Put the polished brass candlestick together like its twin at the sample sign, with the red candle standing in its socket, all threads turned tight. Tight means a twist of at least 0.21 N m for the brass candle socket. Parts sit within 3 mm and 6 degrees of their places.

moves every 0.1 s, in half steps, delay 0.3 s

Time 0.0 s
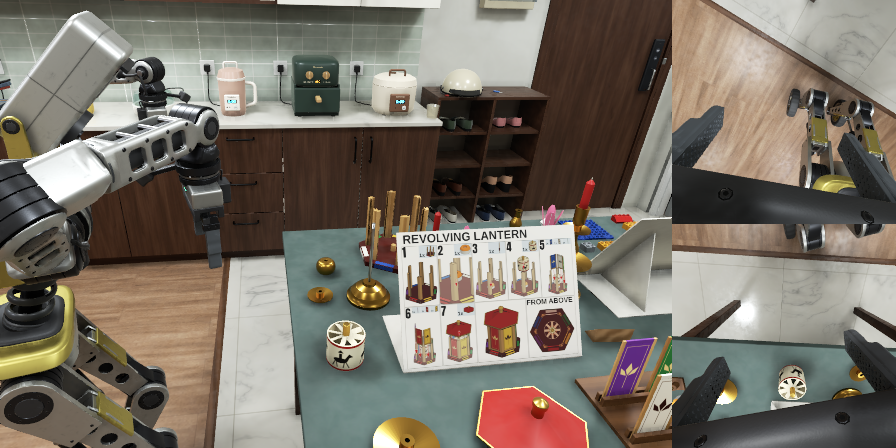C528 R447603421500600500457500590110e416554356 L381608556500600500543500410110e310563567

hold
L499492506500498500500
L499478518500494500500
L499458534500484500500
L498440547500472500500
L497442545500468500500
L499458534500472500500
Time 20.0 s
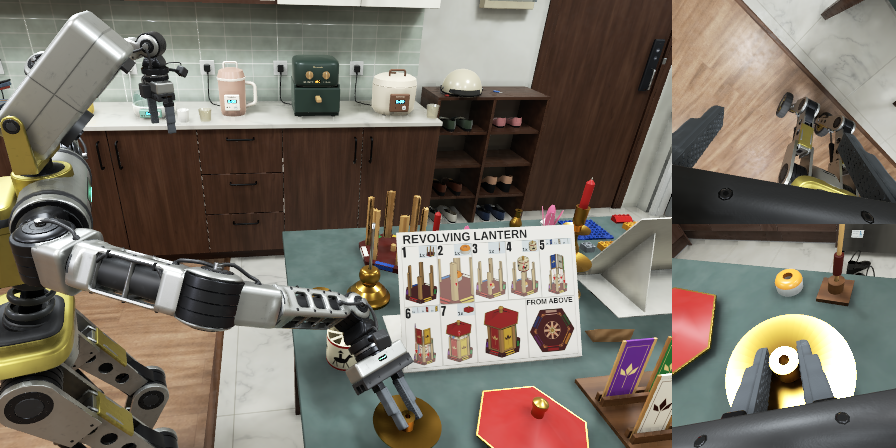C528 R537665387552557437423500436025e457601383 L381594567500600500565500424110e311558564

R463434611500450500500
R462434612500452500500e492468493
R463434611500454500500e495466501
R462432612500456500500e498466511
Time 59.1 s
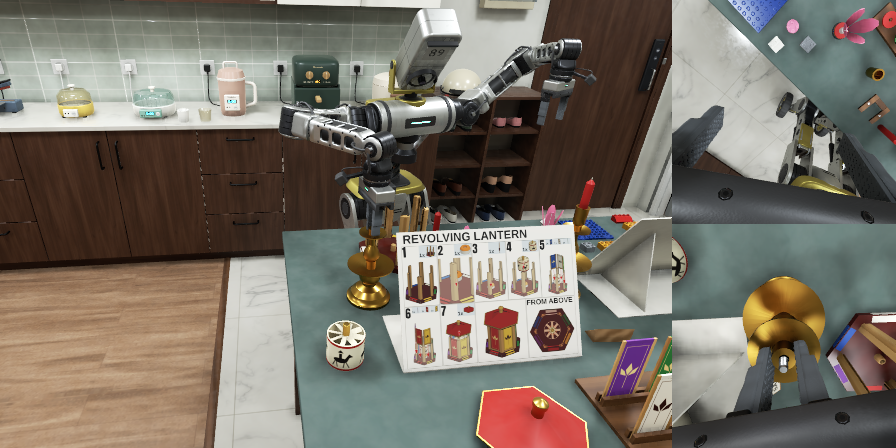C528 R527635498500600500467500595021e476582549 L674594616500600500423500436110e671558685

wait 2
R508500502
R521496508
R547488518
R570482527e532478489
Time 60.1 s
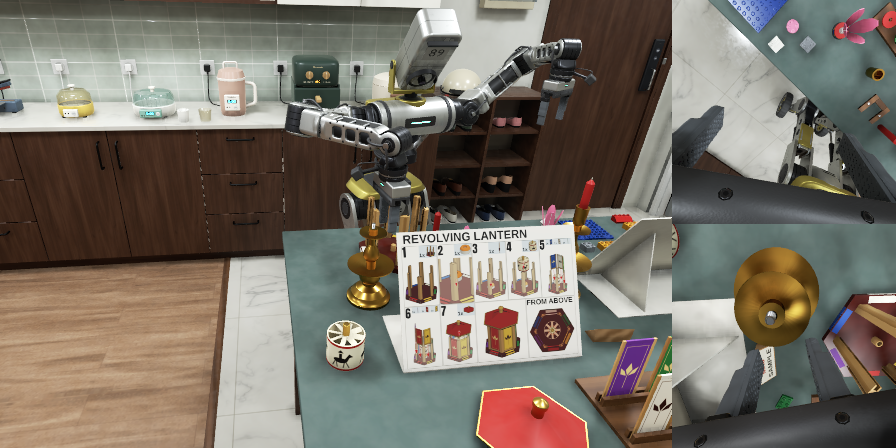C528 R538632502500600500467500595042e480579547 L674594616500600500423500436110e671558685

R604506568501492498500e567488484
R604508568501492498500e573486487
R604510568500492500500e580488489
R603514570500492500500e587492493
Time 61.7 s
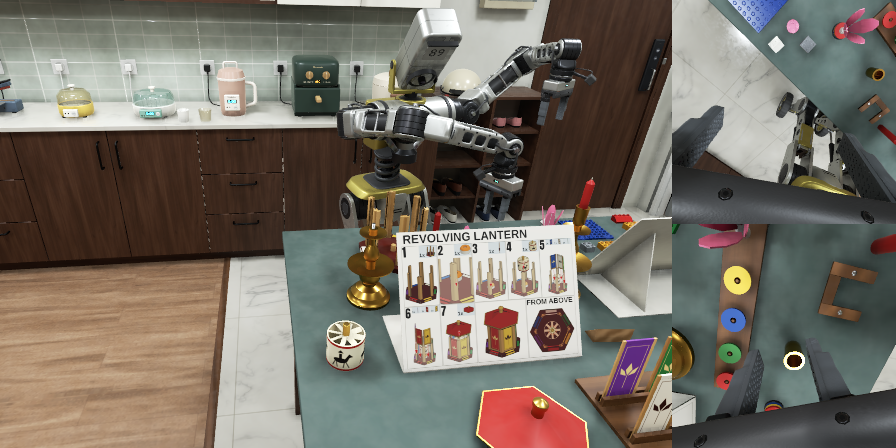C528 R624652558500600500442500582042e552580548 L674594616500600500423500436110e671558685

R516514509498496499500
R505504503
hold
hold
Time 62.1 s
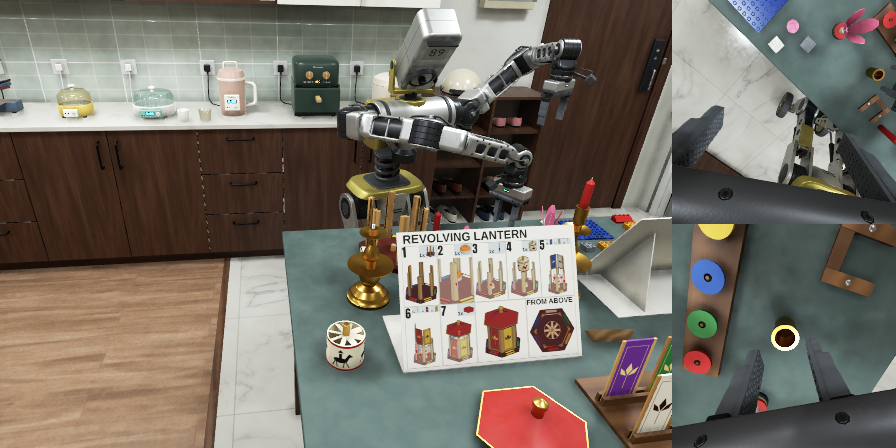C528 R634661565500600500436500577042e564589555 L674594616500600500423500436110e671558685

R498510499500500500512
R500524500e505508503
R500546500e505522503
R500560500e507530504
R500560500
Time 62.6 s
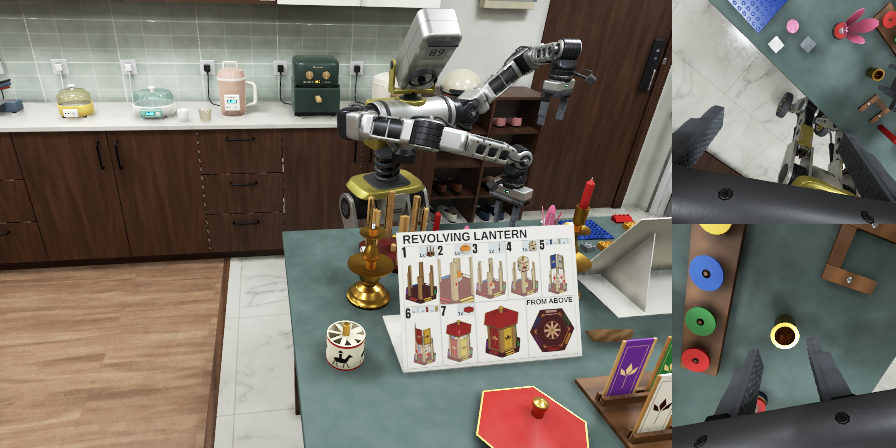C528 R634662565500600500436500577054e565590556 L674594616500600500423500436110e671558685

R502548501
R500532500
R500518500
hold
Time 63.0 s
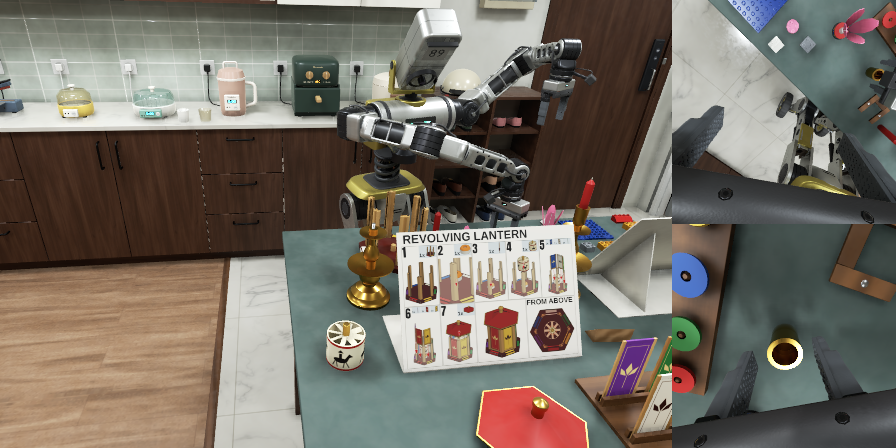C528 R635673565500600500436500577054e567596557 L674594616500600500423500436110e671558685

hold
hold
R500500500500500500460
R500500500500500500460
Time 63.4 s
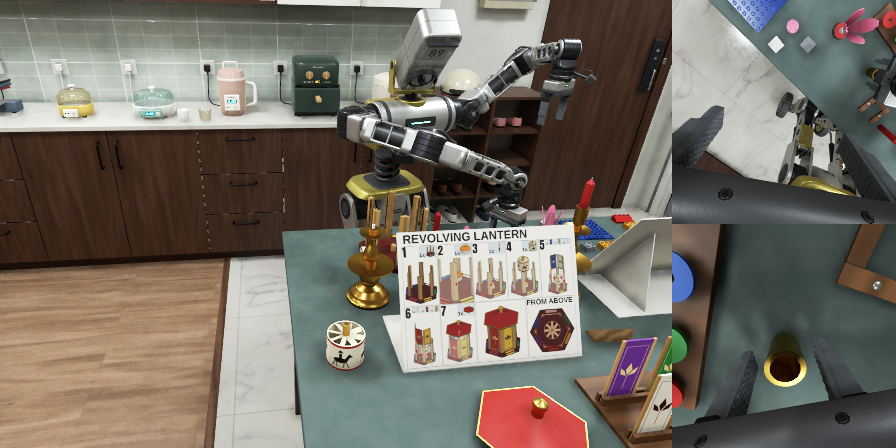C528 R635678565500600500436500577054e567599557 L674594616500600500423500436110e671558685

R500500500500500500460
R500500500500500500468
hold
hold
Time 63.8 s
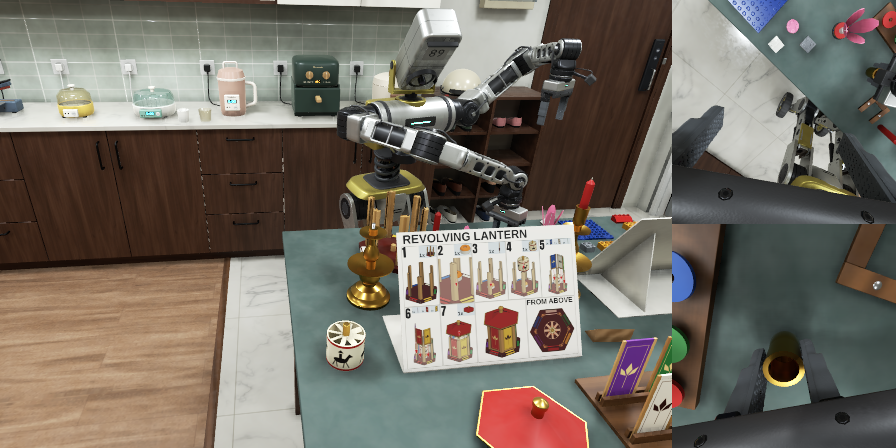C528 R635678565500600500436500577032e567599557 L674594616500600500423500436110e671558685

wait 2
R500488500
R498474499
R495450497
R488430493500498500500e483456485
R472418484500494500500e468444476
R453416477501492498500e449440465
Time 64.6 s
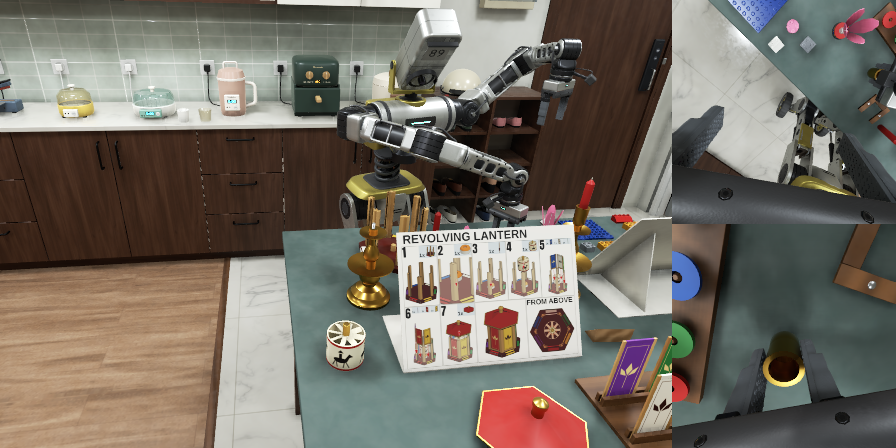C528 R634674565500600500436500577032e567597557 L674594616500600500423500436110e671558685

R437416470502490501500e432440462
R428414465502490501500e422442463
R421418461500488500500e415448467
R419420457500488500500
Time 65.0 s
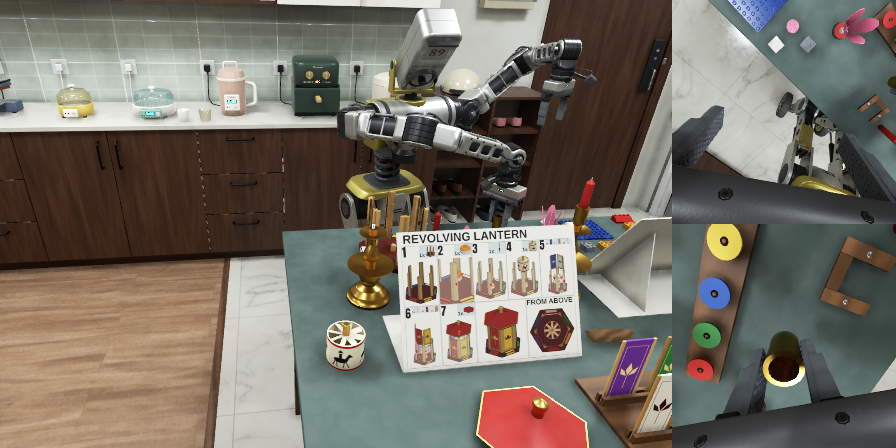C528 R627657561501600500433501574032e559586552 L674594616500600500423500436110e671558685

R415428455501486503500
R412434453501486503500
R408444448500484500500e401474486
R403452443500482500500
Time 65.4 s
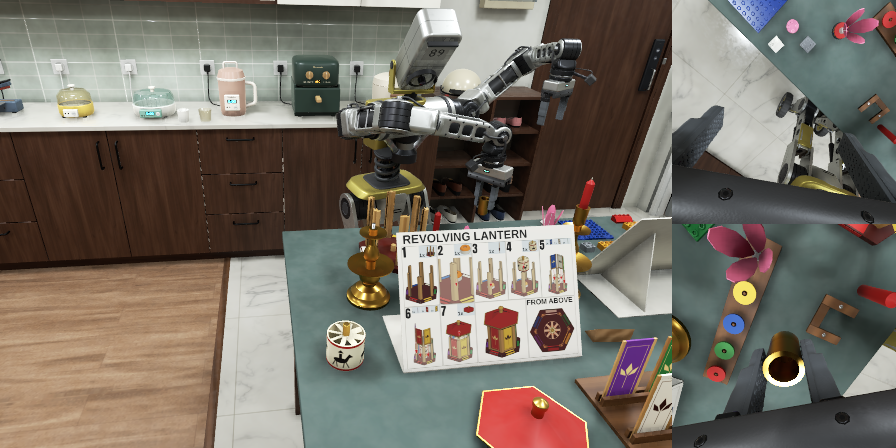C528 R610640553501600500426501568032e541575545 L674594616500600500423500436110e671558685

R402464442502480501500
R400474441501478503500
R399482439499474502500e406510503
R398486436500472500500e409512509
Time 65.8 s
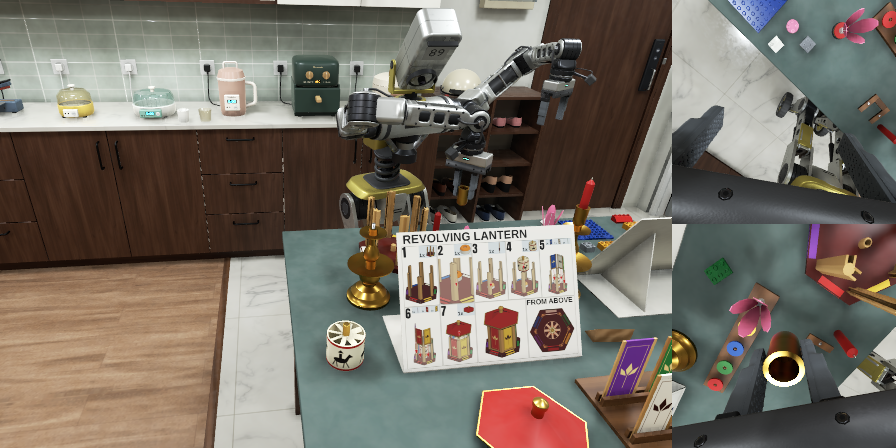C528 R590628542501600500418501558032e520570541 L674594616500600500423500436110e671558685

R399488434500468500500e416516513
R401486431499464502500e426518515
R403480432499458502500e435518515
R406474431500452500500e444518516
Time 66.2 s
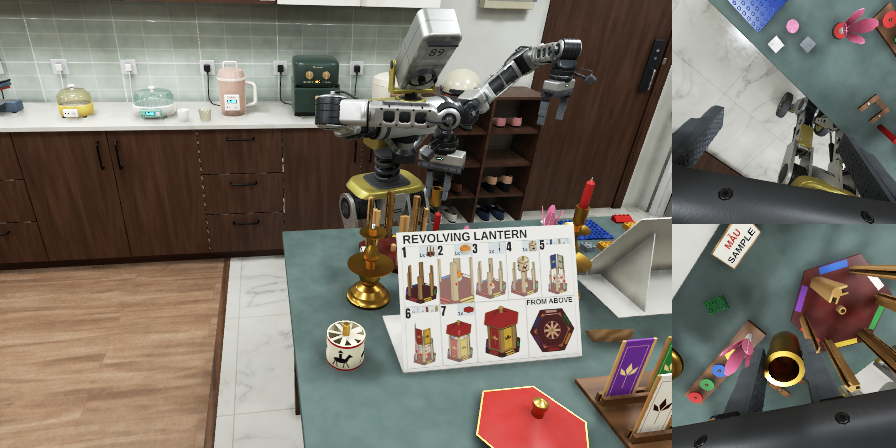C528 R568625529501600500409500541032e499573542 L674594616500600500423499436110e671558685

R409472430500446500500e456512516
R413472431499440502500e466508515
R421478437497442501500e475506511
R434484447500446500500e484506507
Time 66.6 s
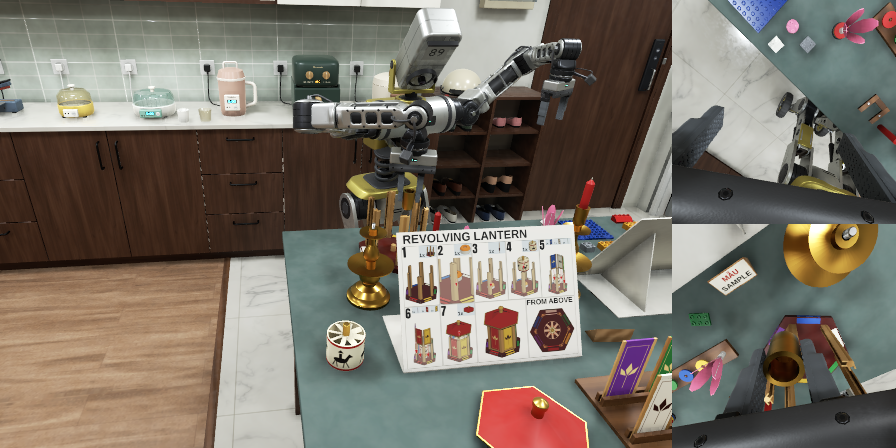C528 R547620514501600501400501509032e485577545 L674594616500600500423500436110e671558685

R453492461500460500500
R475498476500476500500
R489500491499488502500
R497500498
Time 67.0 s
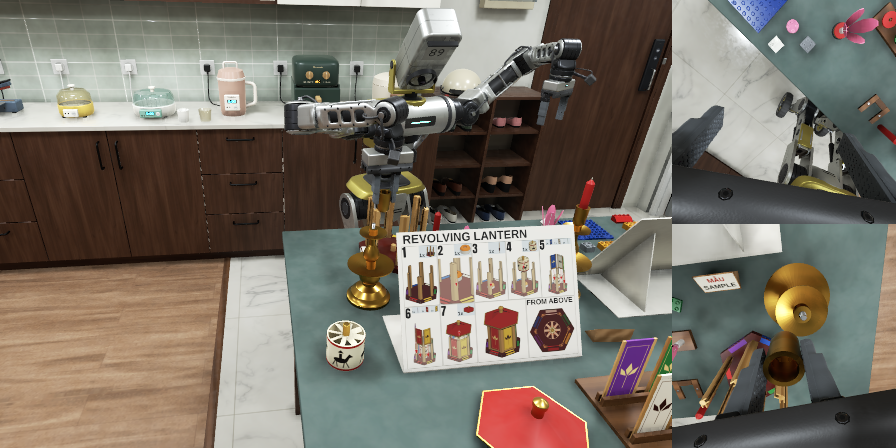C528 R531616501501600501405501470032e479579548 L674594616500600500423500436110e671558685

hold
hold
R499504497501496498500
R494510494499492497500
R491518492499488497500
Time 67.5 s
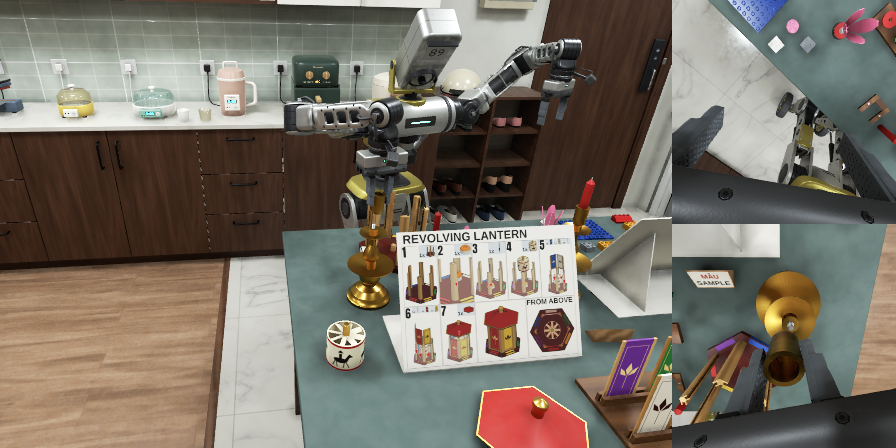C528 R529616499500600500407500462032e478579548 L674594616500600500423500436110e671558685

R491524492501486498500
R496524495500488500500
R498522499500494500500
R500520500
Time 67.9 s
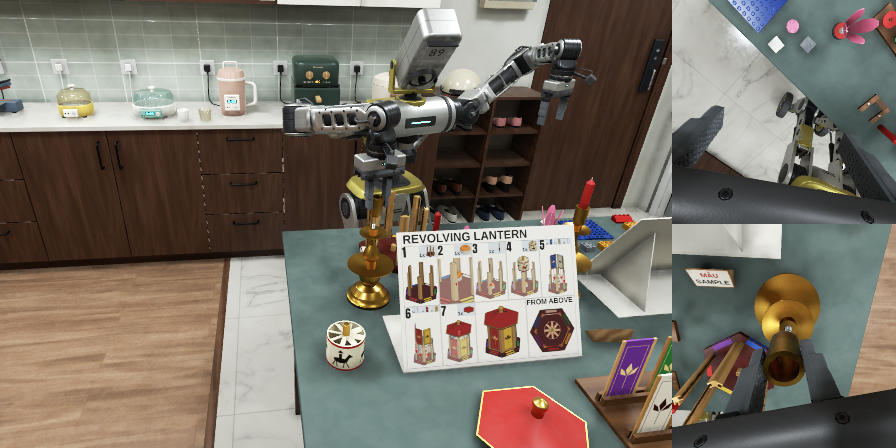C528 R527618498501600500410501457032e477580548 L674594616500600500423500436110e671558685

R498518499
R500512500
R500508500
hold
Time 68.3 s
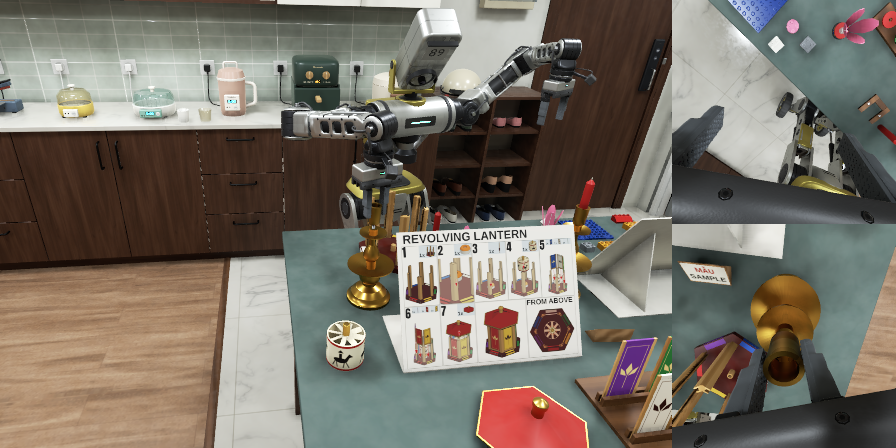C528 R527623498501600501412502452032e477583548 L674594616500600500423500436110e671558685

hold
hold
R500506500500548500500
R500506500500598500500e499492502
R500506500500620500500
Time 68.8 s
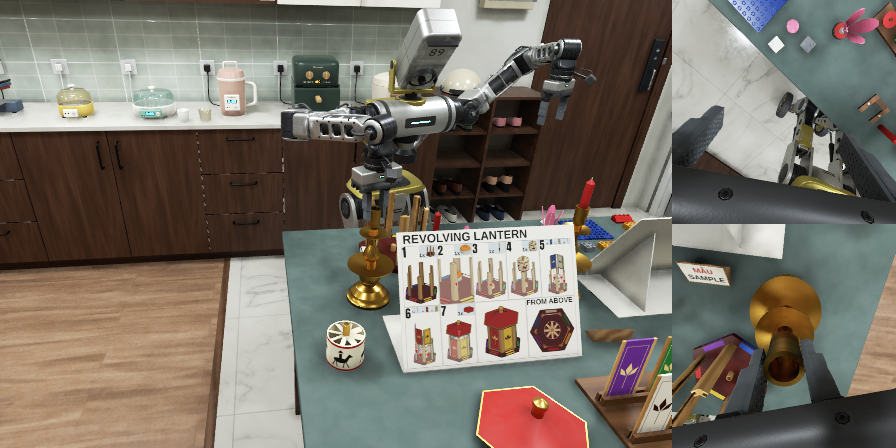C528 R527625498502600501412502452032e476583548 L674594616500600500423500436110e671558685

R500506500502622501500
R500506500502622501500
R500506500502622501500e498496503
R500506500502622501500
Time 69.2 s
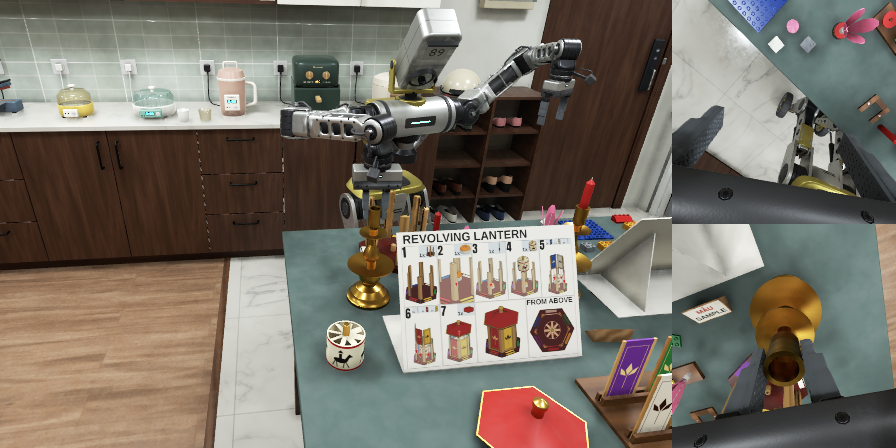C528 R527625498502600499400502507032e476582549 L674594616500600500423500436110e671558685

R500506500502620501500e501492503
R500506500500620500500
R500506500502622501500
R500506500502622501500e502494501
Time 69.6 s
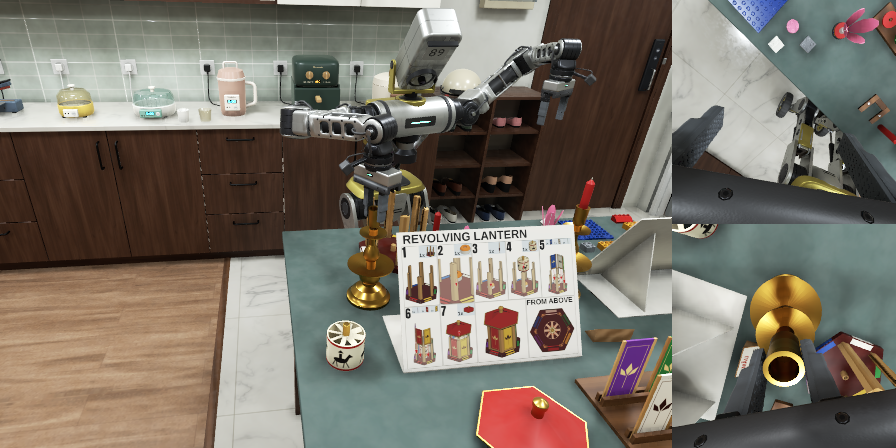C528 R527625497501600498442502582032e476582549 L674594616500600500423500436110e671558685

R499506502500622500500
R499506502501622498500
R499506502503622499500e502496501
R499506502503622499500
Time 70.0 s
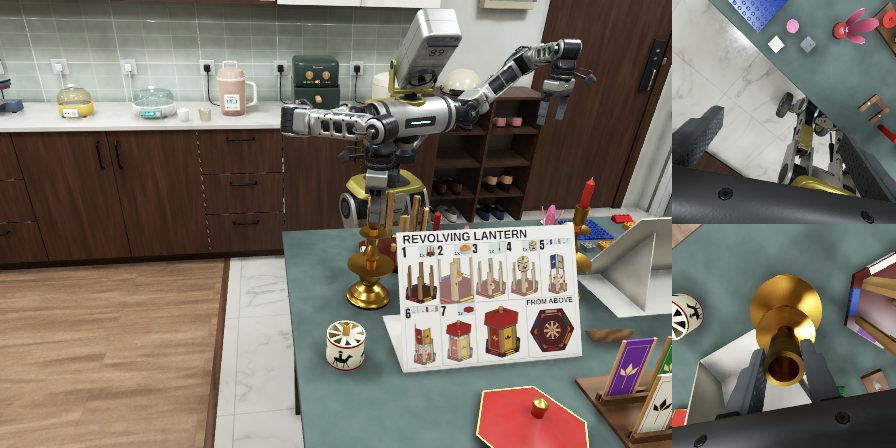C528 R527625497500600498526502596032e476580549 L674594616500600500423500436110e671558685

R499506502503622499500
R499506502503622499500e505492499
R499506502503622499500
R499506502500622500500
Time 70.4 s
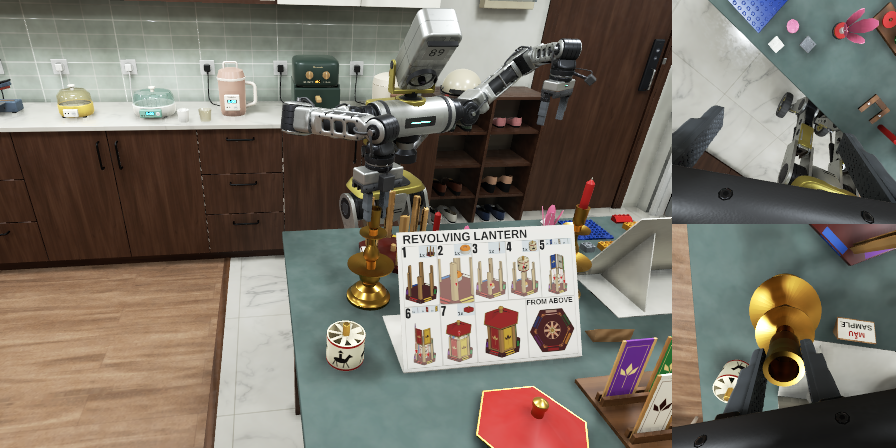C528 R527625497499600499591501540032e477579549 L674594616500600500423500436110e671558685

R500506500500620500500e502492501
R502506501500620500500
R502506501501622498500
R502506501501622498500
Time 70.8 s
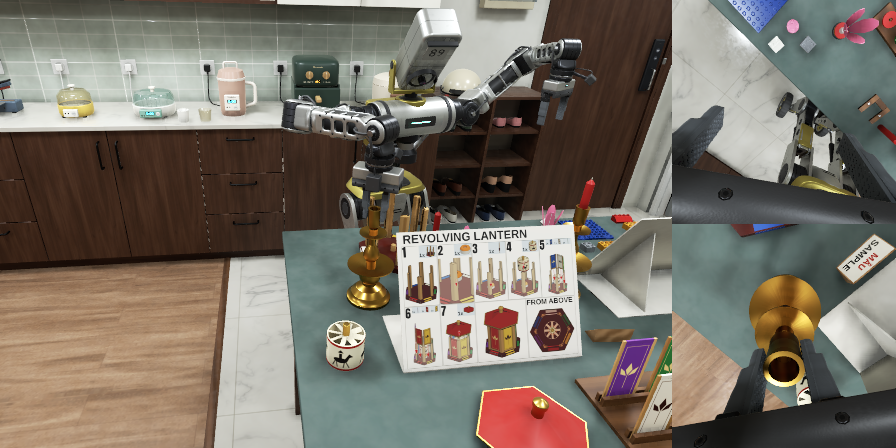C528 R527625497499600500589501455032e477578549 L674594616500600500423500436110e671558685

R500506500500622500500e498494503
R500506500500622500500
R500506500502614501500
R500506500502572501500e501494503
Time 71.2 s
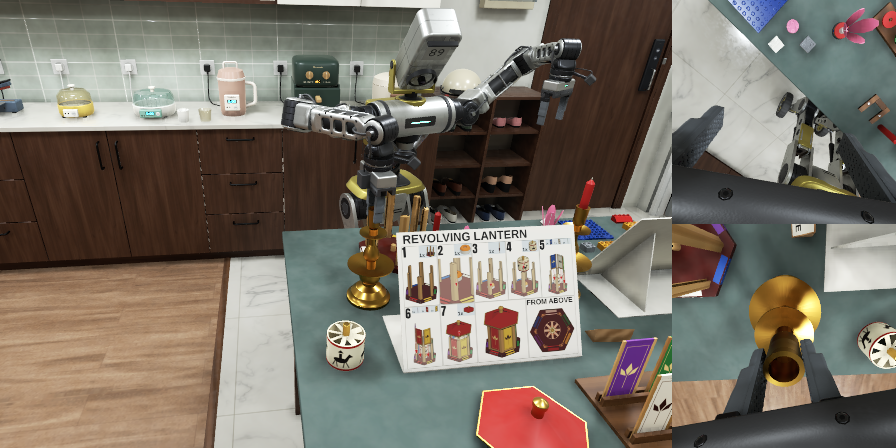C528 R527625498500600501522501402032e477577549 L674594616500600500423500436110e671558685

R500506500500528500500
hold
hold
R500506500502482501511
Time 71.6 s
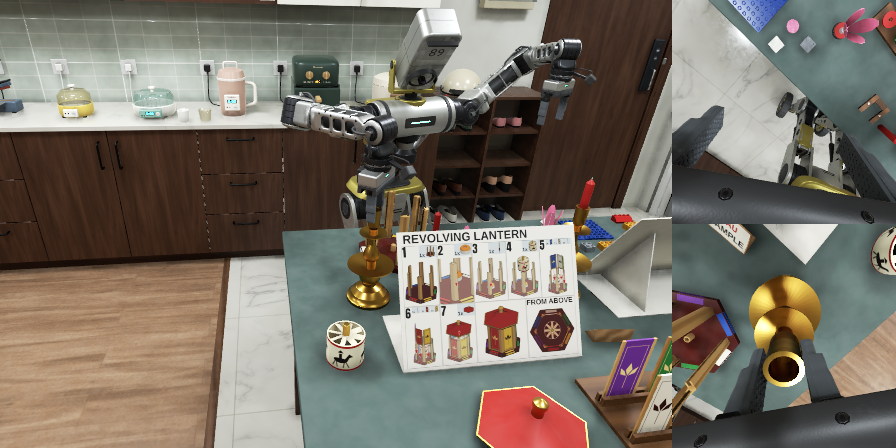C528 R527625498501600501450501413032e477575550 L674594616500600500423500436110e671558685

R500506500502458501500
R500504500500424500500
R500500500498396499500e498504499
R500500500500384500500
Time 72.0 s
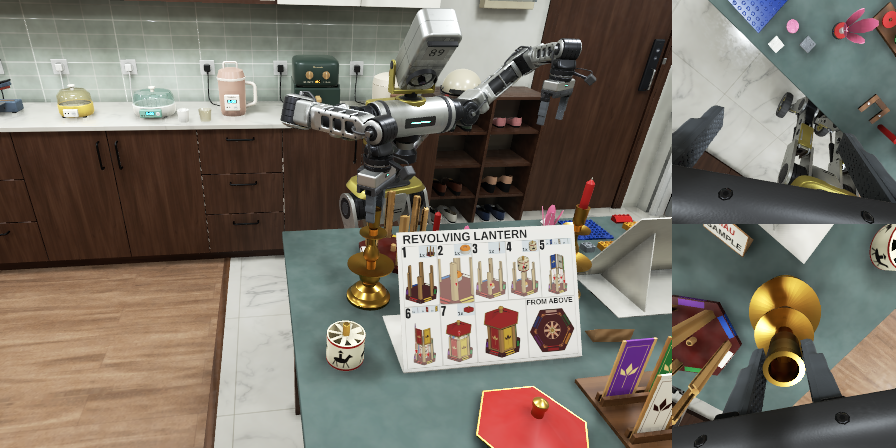C528 R527625498501600501452501412043e477575550 L674594616500600500423500436110e671558685

R500500500500380500500
R500500500500380500500e501504498
R498500499500380500500
R500498500500380500500
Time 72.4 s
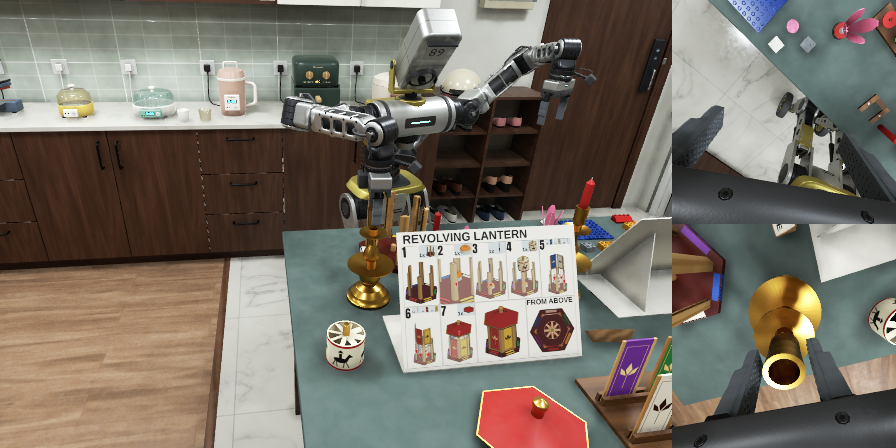C528 R527626498500600501519501402043e477577549 L674594616500600500423500436110e671558685

R500500500500382500500e498504499
R500500500500382500500
R500500500500380500500
R500502500500380500500e498506499
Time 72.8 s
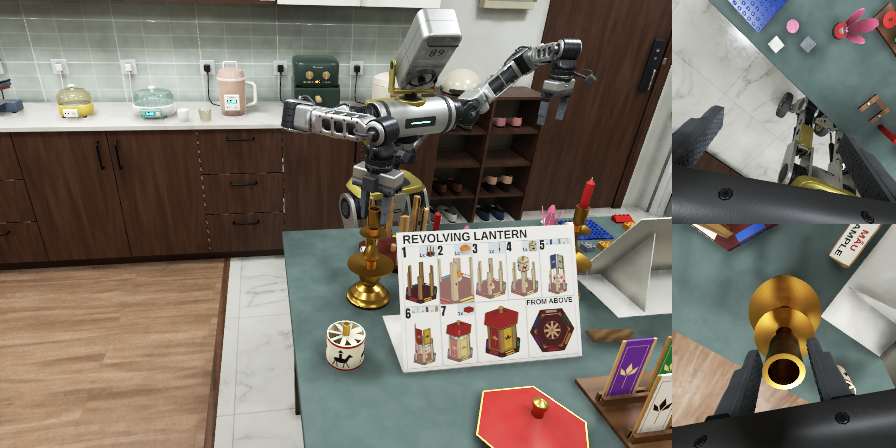C528 R527626498499600500588501453043e477578549 L674594616500600500423500436110e671558685

R501500498500380500500
R501500498500380500500
R500500500500380500500e497504501
R500500500500380500500
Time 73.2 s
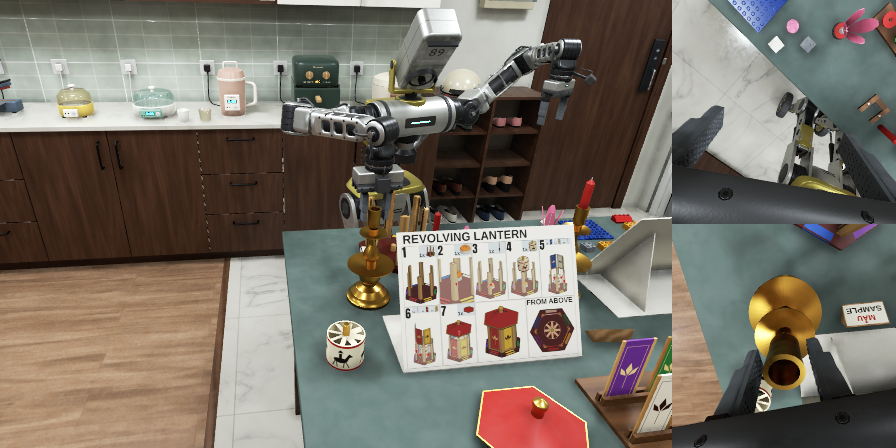C528 R527626498499600499593501538043e477579549 L674594616500600500423500436110e671558685

R502500501500380500500
R500502500500380500500e497504501
R500500500500380500500
R500498500498380499500
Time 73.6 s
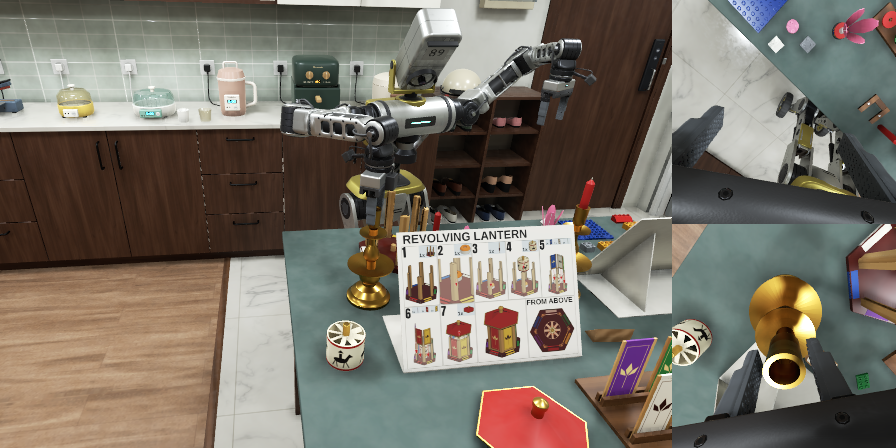C528 R527626497500600499529501596043e476581549 L674594616500600500423500436110e671558685

R499500502500382500500e497504501
R500500500500382500500
R502500501500380500500
R500502500498380499500e501502498
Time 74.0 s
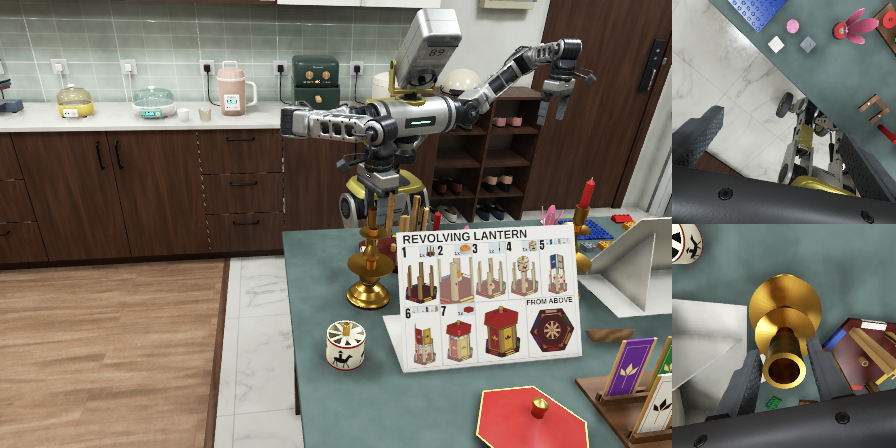C528 R527626497501600499444502583043e476582549 L674594616500600500423500436110e671558685

R500500500498380499500
R500498500500380500500
R500500500500388500500
R500500500500430500500
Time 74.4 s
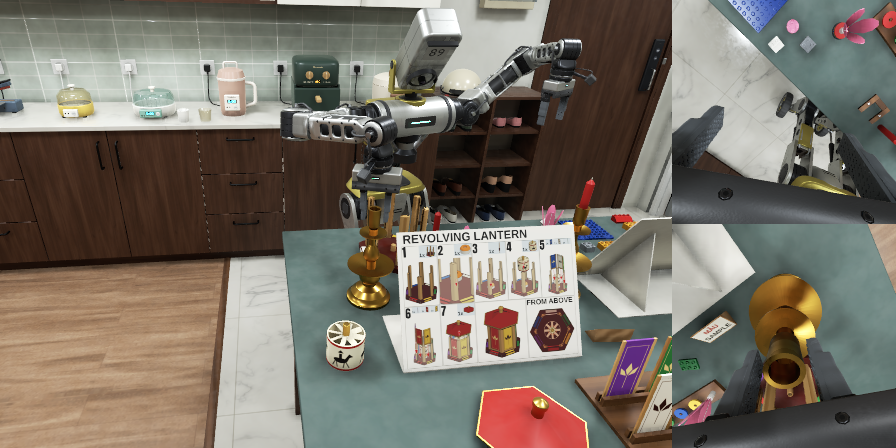C528 R527626498502600500401502510043e476583548 L674594616500600500423500436110e671558685

R499502502500474500500e499496502
R500500500
hold
R500500500500504500460
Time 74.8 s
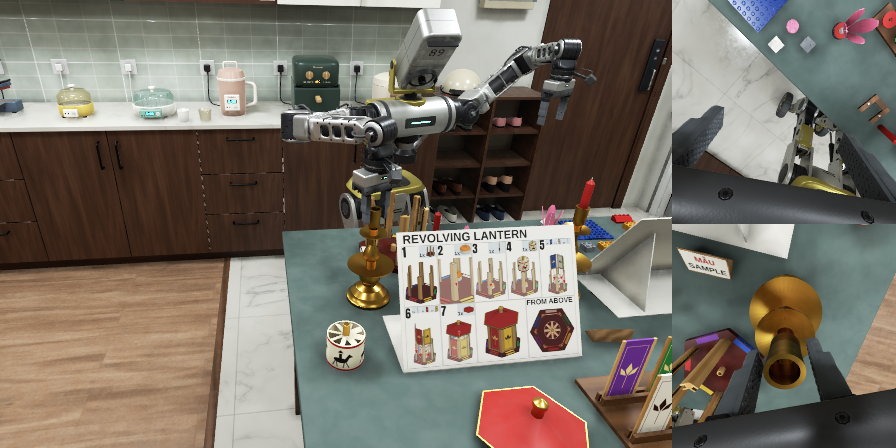C528 R527626498501600501420502441043e476584548 L674594616500600500423500436110e671558685

R500500500500520500460
R500500500500542500468
R500500500500576500500
R500500500500604500500e499494502
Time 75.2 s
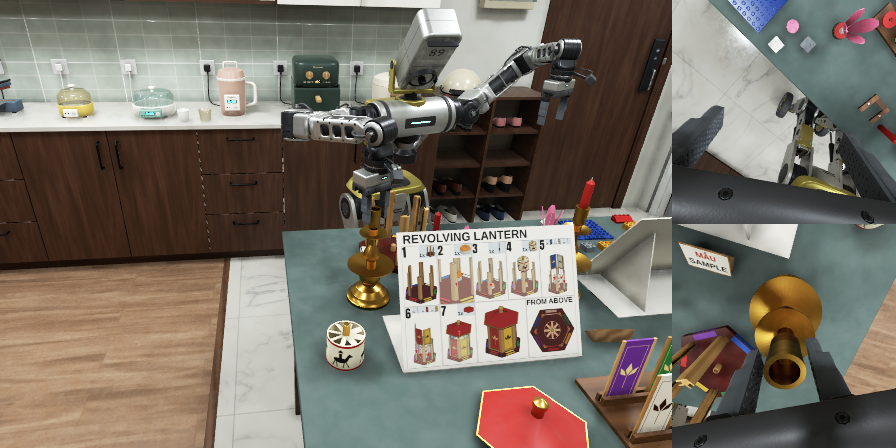C528 R527626498501600501420502440032e476583548 L674594616500600500423500436110e671558685

R500500500500616500500
R500500500500618500500
R500500500500620500500e499494502
R500500500500620500500
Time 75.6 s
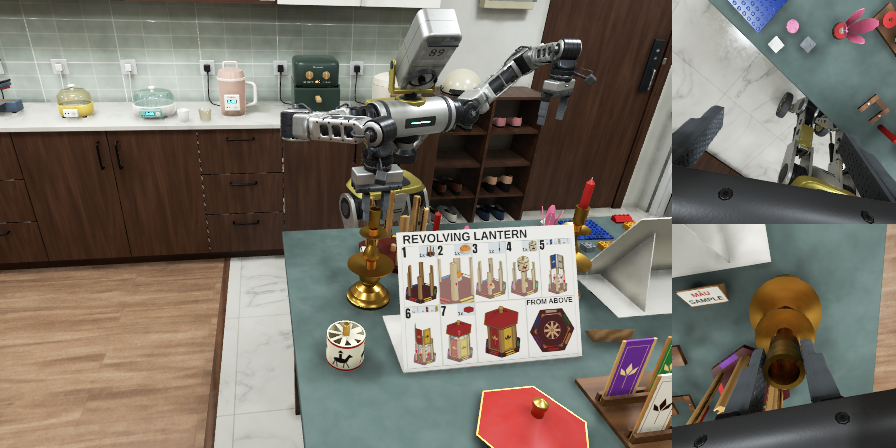C528 R527626498502600500401502487032e476583548 L674594616500600500423500436110e671558685

R500500500500620500500
R500500500500620500500e502492501
R500500500502620501500
R500500500502620501500
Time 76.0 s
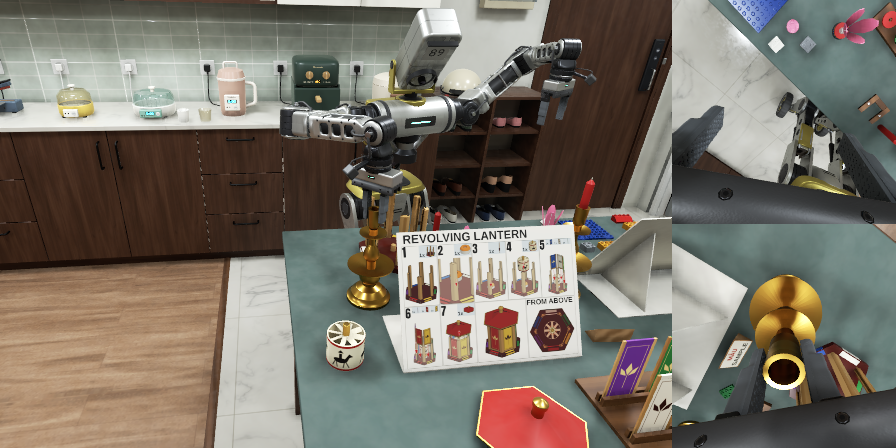C528 R527626497501600499427502568032e476582549 L674594616500600500423500436110e671558685

R500500500500620500500e503494499
R500500500500620500500
R500500500501620498500
R500500500501620498500e504492500
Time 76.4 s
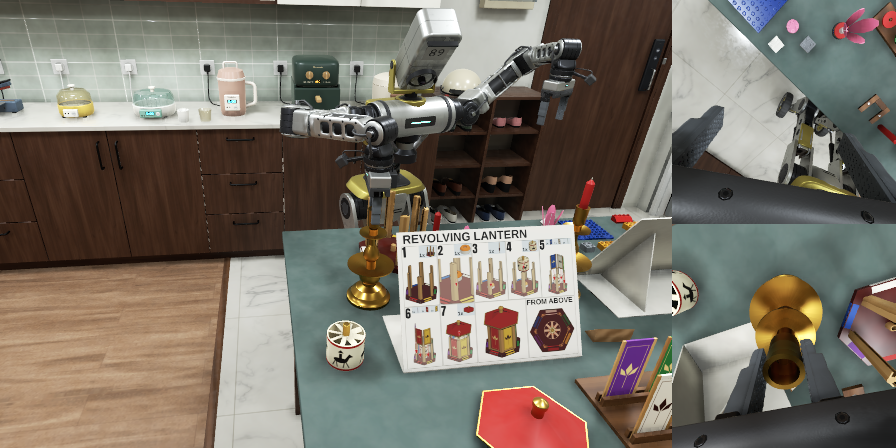C528 R527626497500600498506502600032e476581549 L674594616500600500423500436110e671558685

R500500500501620498500
R500500500501620498500
R500500500501620498500e503492499
R500500500501620498500
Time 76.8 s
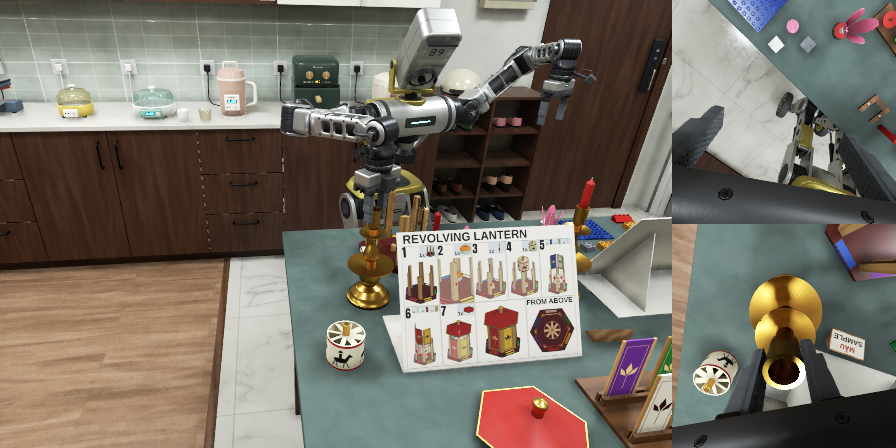C528 R527626497499600499581502559032e477580549 L674594616500600500423500436110e671558685

R500500500501620498500
R500500500501620498500e502494501
R500500500500620500500
R500500500500620500500
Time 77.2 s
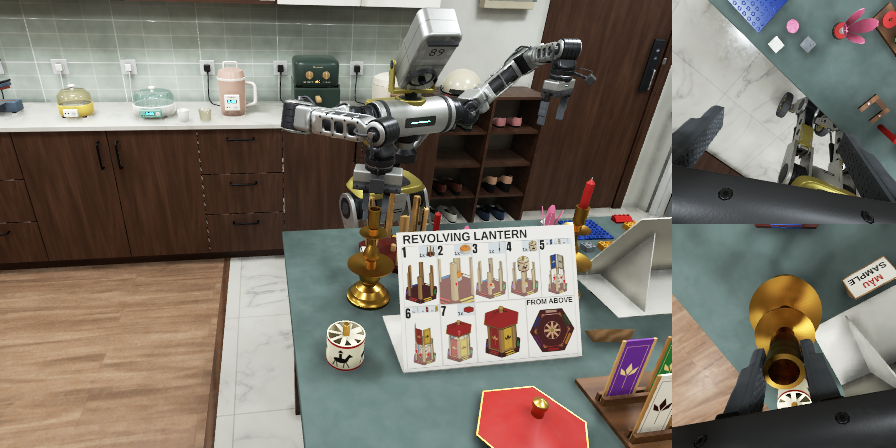C528 R527626498498600500597501475032e477578549 L674594616500600500423500436110e671558685

R500500500500620500500e497494505
R500500500500620500500
R500500500500620500500
R500500500500612500500e497492505
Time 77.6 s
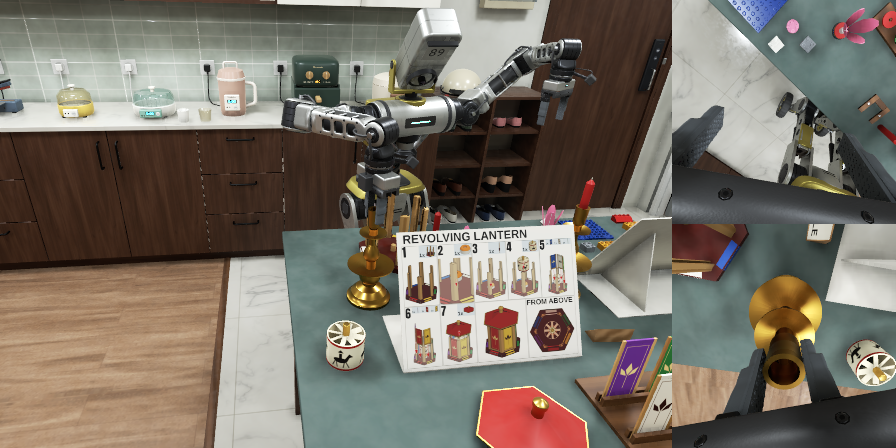C528 R527626498500600501542501409032e477577549 L674594616500600500423500436110e671558685

R500500500500570500500
R500500500500526500500
hold
hold
